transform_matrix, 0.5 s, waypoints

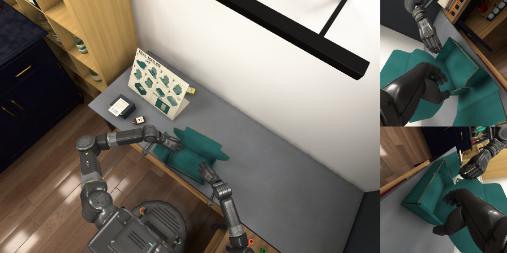R 487 -44 109, 53 5 -85, -9 100 0, 75, tips 15 2 125, 21 92 125, 4 92 125, -13 92 122, -27 91 108. L 471 197 137, 35 0 -94, -14 99 -5, 21, tips 15 -28 124, 21 -64 125, 4 -64 125, -12 -64 121, -27 -66 109. Base. Camera 147 -43 1374, 36 18 -91, 61 -79 8
right matrix: -0.846 -0.091 0.525 0.487 -0.077 0.996 0.049 -0.044 -0.528 0.001 -0.850 0.109; gripper: 0.075; thumb: 0.015 0.002 0.125; index: 0.021 0.092 0.125; middle: 0.004 0.092 0.125; ring: -0.013 0.092 0.122; little: -0.027 0.091 0.108
left matrix: -0.926 -0.145 0.349 0.471 -0.155 0.988 0.000 0.197 -0.345 -0.054 -0.937 0.137; gripper: 0.021; thumb: 0.015 -0.028 0.124; index: 0.021 -0.064 0.125; middle: 0.004 -0.064 0.125; ring: -0.012 -0.064 0.121; little: -0.027 -0.066 0.109
base: 0.000 0.000 0.000

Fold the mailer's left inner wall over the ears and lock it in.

right matrix: -0.960 -0.053 0.274 0.481 -0.049 0.999 0.022 -0.033 -0.275 0.007 -0.961 0.113; gripper: 0.079; thumb: 0.015 0.000 0.125; index: 0.021 0.093 0.125; middle: 0.004 0.094 0.125; ring: -0.013 0.094 0.122; little: -0.027 0.095 0.107
left matrix: -0.943 -0.329 0.056 0.459 -0.334 0.928 -0.162 0.211 0.002 -0.172 -0.985 0.183; gripper: 0.080; thumb: 0.015 0.002 0.124; index: 0.021 -0.096 0.125; middle: 0.004 -0.096 0.125; ring: -0.012 -0.096 0.121; little: -0.027 -0.094 0.107
